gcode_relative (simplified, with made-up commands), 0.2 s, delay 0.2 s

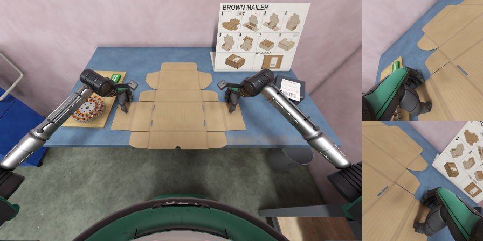R 522 -217 838, -11 0 -99, 99 -1 -11, 51, tips 14 14 124, 22 80 125, 4 80 125, -12 81 122, -28 83 109. L 523 241 838, -11 1 -99, -99 0 11, 52, tips 15 -13 124, 22 -79 125, 4 -80 125, -12 -81 122, -28 -83 109. Base. Head 0 52. Camera 107 0 1334, 55 0 -83, 0 -100 0

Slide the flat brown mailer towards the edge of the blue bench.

T1 G91 G1 X0.0 Y0.0 Z0.0 A0.0 B0.0 C0.0 S50.3
T1 M100 (index) -1.6 0.7 1.0
T2 G91 G1 X-0.4 Y-0.7 Z0.1 A-0.1 B0.1 C0.0 S50.8
T2 M100 (index) -0.6 -0.7 1.0
